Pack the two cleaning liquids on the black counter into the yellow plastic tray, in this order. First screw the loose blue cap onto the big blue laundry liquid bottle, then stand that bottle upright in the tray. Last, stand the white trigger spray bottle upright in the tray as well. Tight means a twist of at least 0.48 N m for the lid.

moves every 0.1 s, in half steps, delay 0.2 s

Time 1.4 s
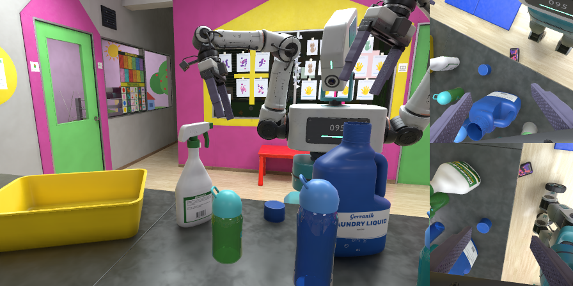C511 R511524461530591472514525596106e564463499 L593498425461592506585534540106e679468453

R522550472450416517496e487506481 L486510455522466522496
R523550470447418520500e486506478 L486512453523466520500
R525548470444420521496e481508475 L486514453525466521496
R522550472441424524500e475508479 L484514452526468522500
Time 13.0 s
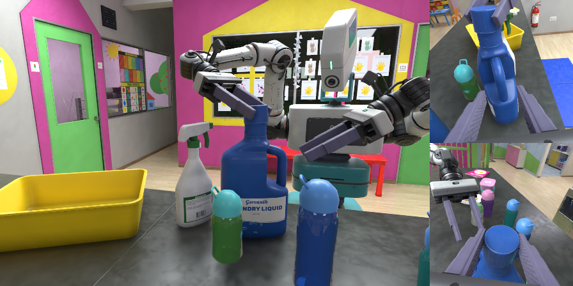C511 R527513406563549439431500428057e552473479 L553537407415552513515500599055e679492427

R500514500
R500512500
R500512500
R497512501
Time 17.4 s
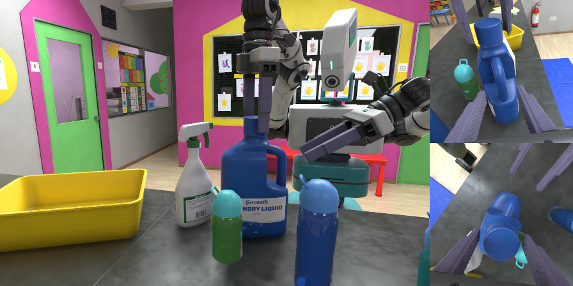C511 R524522409500600500524500403076e561482468 L553537407415552513515500599055e679492427

R500500500500500500460
R500500500500500500460
R500500500500500500460
hold
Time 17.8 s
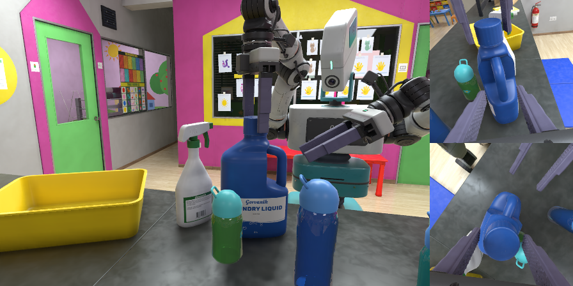C511 R524522409500600500524500403076e561482468 L553537407415552513515500599055e679492427

R500500500500500500460
R500500500500500500490
R500500500500500500490
R500500500500514500490e494496504 L501498498499502497500
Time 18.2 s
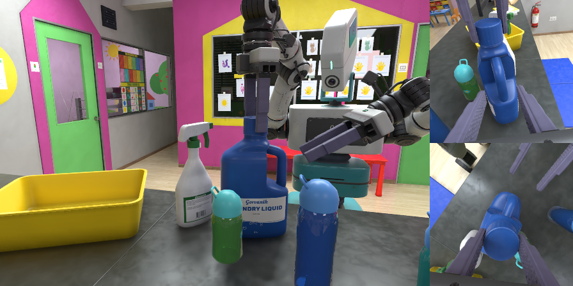C511 R524522409500600500524500403057e561482468 L553537407415552513515500599055e679492427

R500500500500538500500 L504496495499504496500
R500500500500562500500e497498501 L502500494500504494500
R500500500500580500500 L496506494498504493500
R500500500500592500500e499498502 L491510497
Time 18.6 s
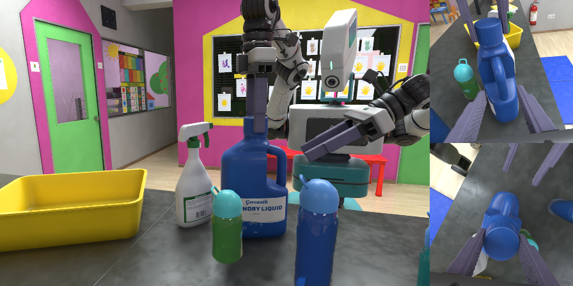C511 R524522409500600500497500400057e561482469 L553536406417554515517500599055e677492427

R500500500500598500500 L485512499499502497500
R500500500500600500500e497498501 L483514501
R500502500500600500500 L482514502
R500502500500600500500e500500500 L482514504
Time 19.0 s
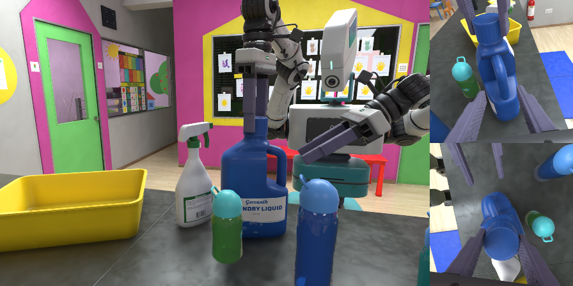C511 R524522409500600500432500427057e561482469 L550539406419557515519500598055e673492427

R498500499500600500500 L482514502500500500500
R498502499498600499500e499496502 L480514502
R498502499500600500500 L482512502
R500502500500600500500e497498501 L484512505
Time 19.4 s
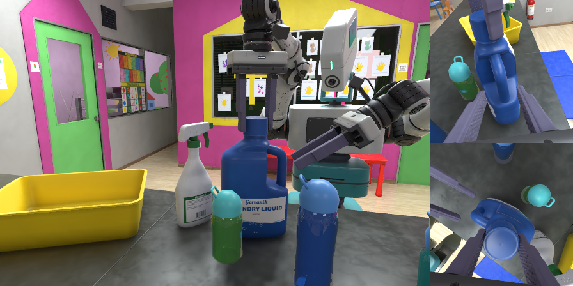C511 R524522409500600500400500494057e561482469 L546542406419557516519500598055e669494426

R498502499500600500500 L484512503
R498502499500600500500e500500500 L484510503
R498502499500602500500 L485510501
R498502499498602499500e501498503 L487510502
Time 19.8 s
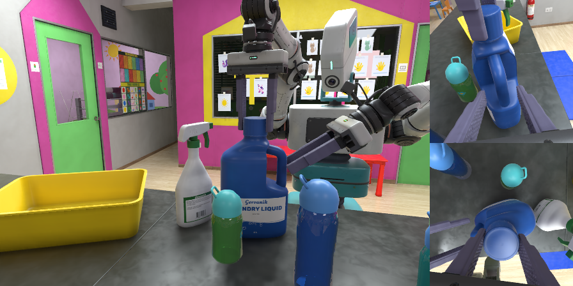C511 R524522409500600500423500564057e561482468 L543544407419557516519500598055e666495425

R498502499500600500500e499496504 L487510502
R497502501500600500500e499496504 L489508502
R497502501500600500500 L489506502
R497502501500596500500e502500501 L491506501
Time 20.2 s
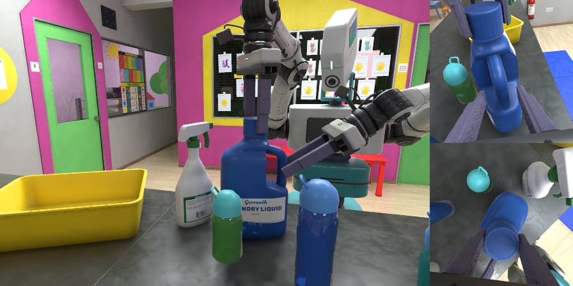C511 R524522409500600500489500599057e560482469 L540546408419557516519500598055e664496425

R499502502500590500500 L491506501
R499502502500578500500e501498504 L491506501
R499502502500562500500 L493504502500500500460
R499502502500538500500 L496502501500500500460
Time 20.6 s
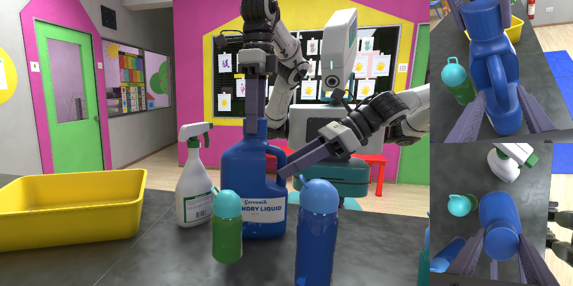C511 R524523409500600500553500585057e561482469 L538548408419557516519500598055e662497425

R500502500502516501500 L497500501500500500460
L500500500500500500460
R499500502500500500500 L500500500500500500476
hold
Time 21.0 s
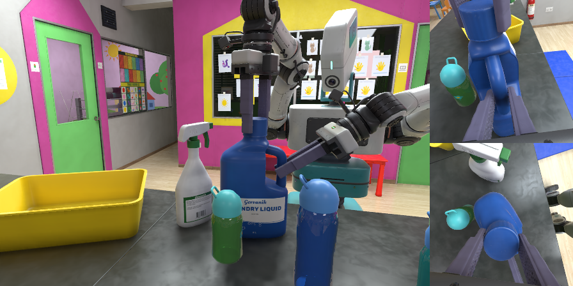C511 R524523409500600500567500574057e560482468 L538548408419557516519500598024e661497425

hold
hold
hold
hold
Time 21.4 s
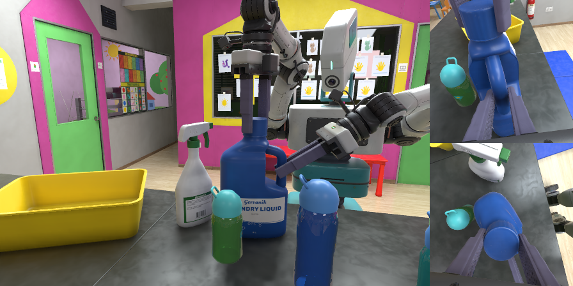C511 R524523409500600500567500574057e561482469 L538548408419557516519500598024e661497425

R499502502500510500500
R499502502500518500500e499496504
R499502502500522500500
R499502502500524500500
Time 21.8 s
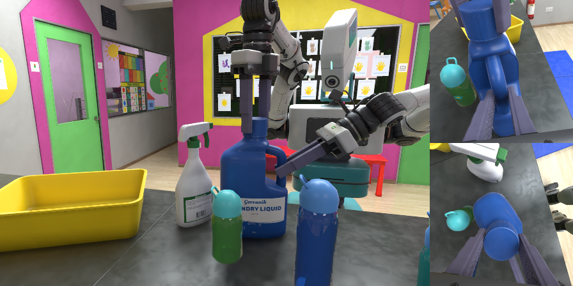C511 R524523409500600500572500569057e561482469 L538548408419557516519500598024e661497425

R500502500502524501500
R500502500502522501500
R499502502500524500500e501496504
R501500503500524500500 L500500500
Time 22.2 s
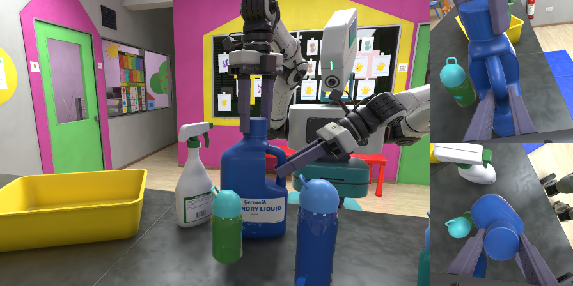C511 R524523409500600500583500556057e560482468 L538548408419557516520500598024e661497424

R499502502500524500500
R500502500500524500500
R502502501500520500500
R501502503500514500500
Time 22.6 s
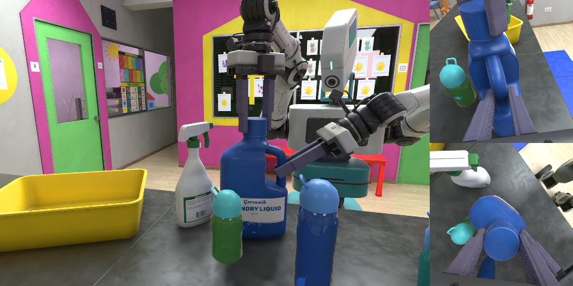C511 R524523409500600500591500542057e561482469 L538548408419557517520500598024e661498424

R500502500500512500500
R500502500500512500500
R500502500500512500500e499496504
R502502501500512500500
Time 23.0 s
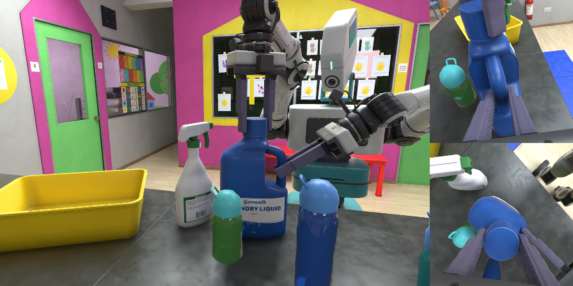C511 R524523409500600500593500536057e561482469 L538548408419557517521500598024e661498424

R502502501500512500500
R502502501500512500500
R502502501500514500500
R500500500500498500500 L500500500500500500500
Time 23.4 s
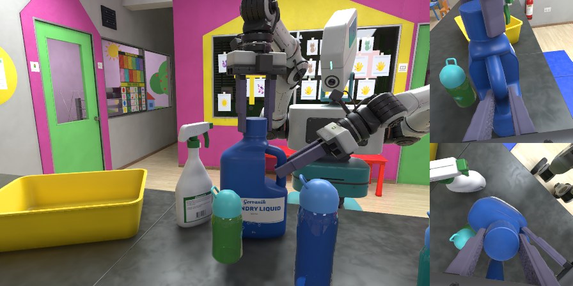C511 R524523409500600500595500531057e561481469 L538548408419557517521500598024e661498424

hold
hold
hold
hold
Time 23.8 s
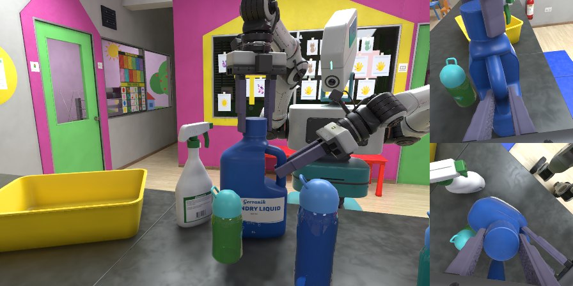C511 R524523409500600500595500530057e560482469 L538548408419557516520500598024e661498424

R500500500500498500528 L500500500500502500531
hold
hold
hold
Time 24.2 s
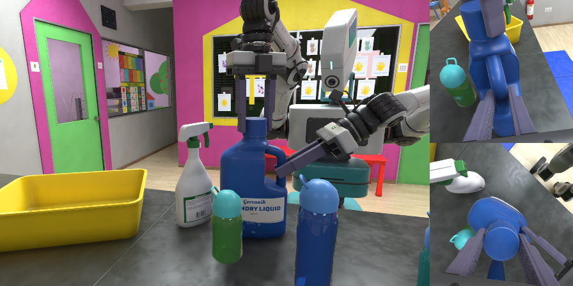C511 R524523409500600500595500530057e560482469 L538548408419557516520500598037e661498424

hold
hold
R500500500500494500500 L504496499
R500498500498466499500 L523484495
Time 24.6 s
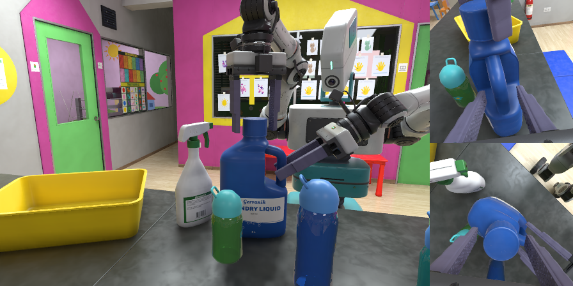C511 R524523409500600500595500531085e560482469 L538548408419557517521500598055e661498424

R502498501494438498500 L546468490
R502498501492418497500 L567456489
R503496499492406497500 L580448489
R501496498491400497500 L582448490
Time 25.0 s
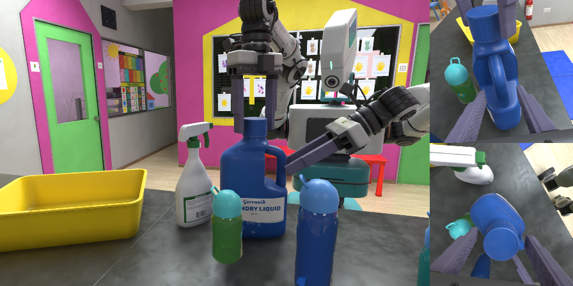C511 R524522409502600497574500567085e560480471 L547542406419556517521500598055e670495425

R501498498488400498500e499492508 L578452493e567478521
R500500500485402499500 L567460495
R503498499483402501500e505492510 L552470496
R501498498480404502500 L528484497
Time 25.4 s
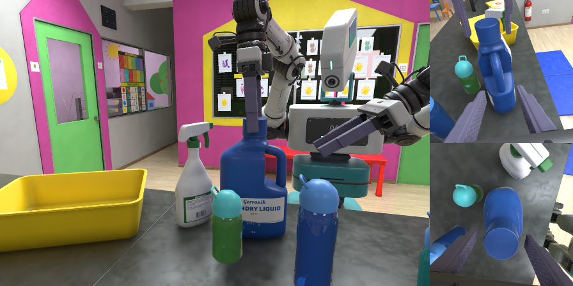C511 R524522409508599492509507599085e559478473 L564531404419556517520500598055e684491429

R501500496478404501500e500492513
R501500498474404502500
R501500496470406502500e501490515
R504498499467410504500e502492511
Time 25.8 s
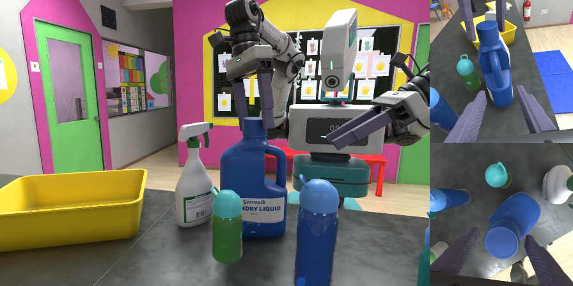C511 R525522408516597484440522577085e559475476 L567529404419557517521500598055e687490430

R505498497465412505500e501492511 L500500500
R504500495460416506500e498490512
R504500495454420505500e496490513
R504500495449424506500e496492513
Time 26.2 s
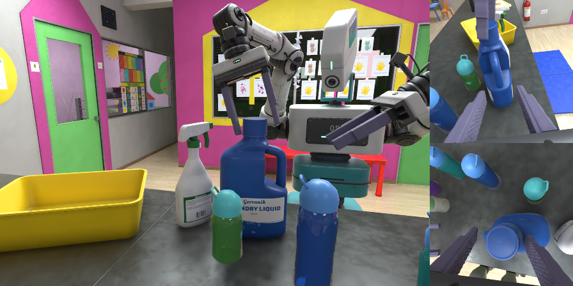C511 R526522407528592472407533516085e559473479 L567529404419557517521500598055e687490430

R506500496446430505500e492492510
R506500496442440502500e489494509
R506500496439448498500e480494510
R506500496441460495500e477498505
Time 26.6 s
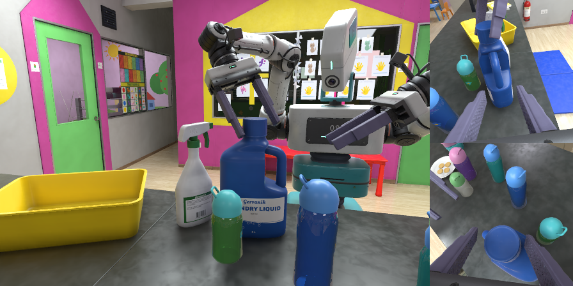C511 R527522406544577455414523455085e557472481 L567529404419557517521500598055e687490430

R506500494444472492500
R504500495456482492500e475502498
R501498498469490492500e485508489
R501500498485494495500
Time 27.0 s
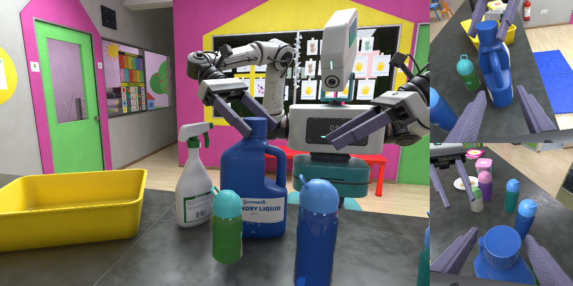C511 R528521405560553440428503431085e552471482 L567529404419557517521500598055e687490430

R503500499494498498500
hold
hold
R500500500502500501460
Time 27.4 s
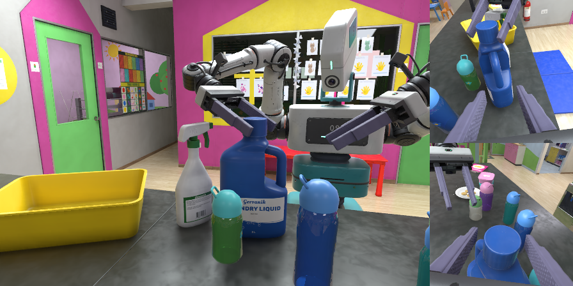C511 R528521405562546437429499429085e551472481 L567529404419557517521500598055e687490430

R498500499502500501460
R500500500500500500460
hold
R500500500500500500460
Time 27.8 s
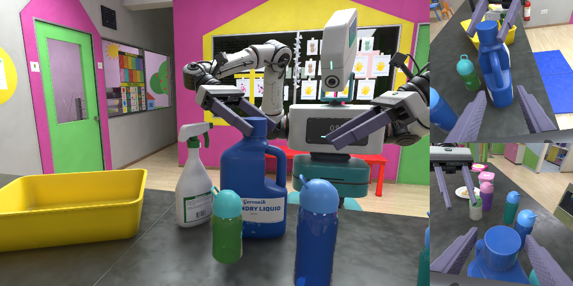C511 R528521405562547437429500429072e551472481 L567529404419557517521500598055e687490430

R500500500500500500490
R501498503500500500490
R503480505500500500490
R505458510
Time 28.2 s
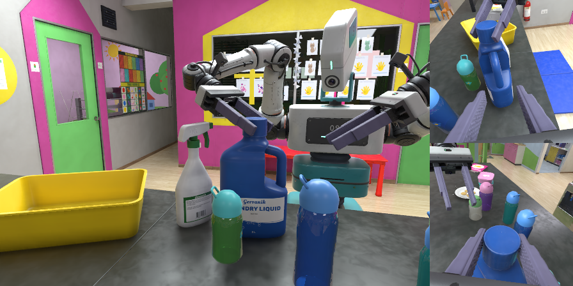C511 R528521405562547437429500430057e551472481 L567529404419557517521500598055e687490430

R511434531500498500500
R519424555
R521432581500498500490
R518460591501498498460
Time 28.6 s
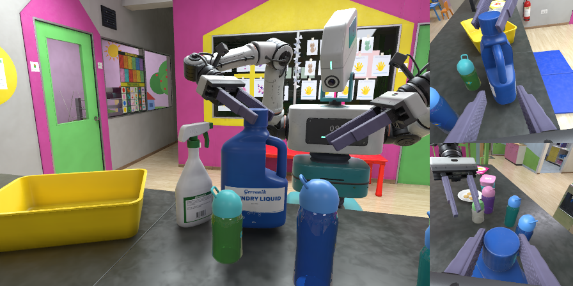C511 R530510411562547437430499429058e554468487 L567529404419557517521500598055e687490430

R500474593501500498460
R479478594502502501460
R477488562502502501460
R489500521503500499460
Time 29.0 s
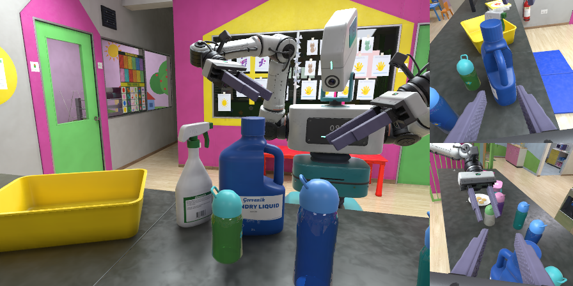C511 R530502432562546437429499430042e559463499 L567529404419557517521500598055e687490430

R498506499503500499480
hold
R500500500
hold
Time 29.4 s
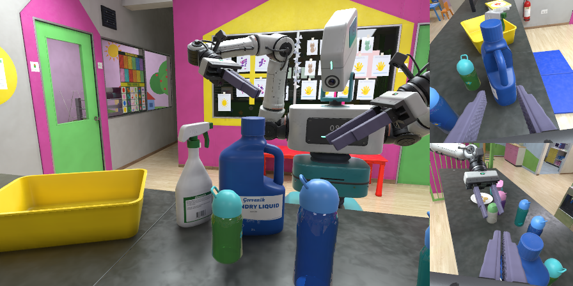C511 R529502434562547437428500430000e558463500 L567529404419557517521500598055e687490430

hold
R488502492500500500540
R474504485500498500540
R460506476500496500540
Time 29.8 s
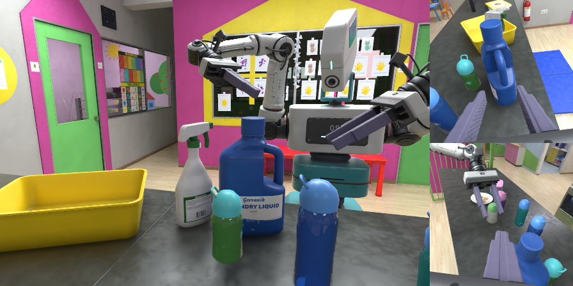C511 R528502434562547437429500430000e557463499 L567529404419557517521500598055e687490430

R455510466502496501540
R457516454501496503540
R465522446499496502540
R492530442500494500520
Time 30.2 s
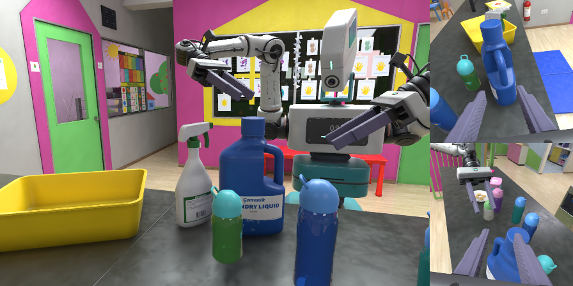C511 R519504426564548440431500428065e546466493 L567529404419557517521500598055e687490430

R522538442502494501500
R536544449501498503500
R539548460499500502500
R530546472
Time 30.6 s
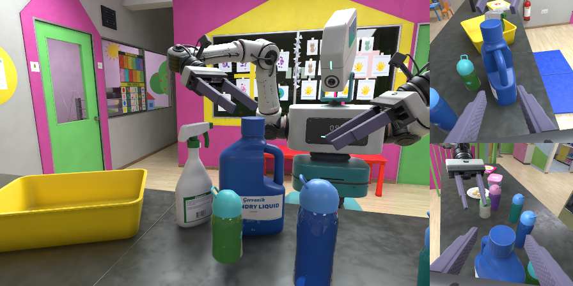C511 R521512414566549443434501425085e544470485 L567529404419557517521500598055e687490430

R522542480
R518534485
R514524490
R506512496
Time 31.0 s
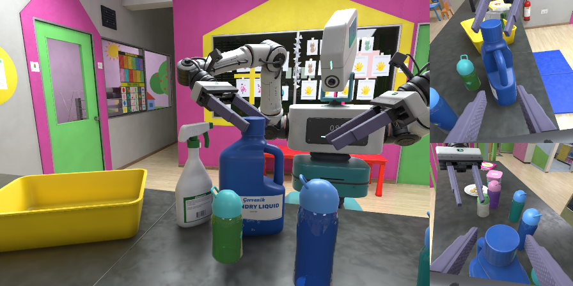C511 R527521409566549443434500425085e548472481 L567529404419557517521500598055e687490430

R501504498
R500500500
hold
hold
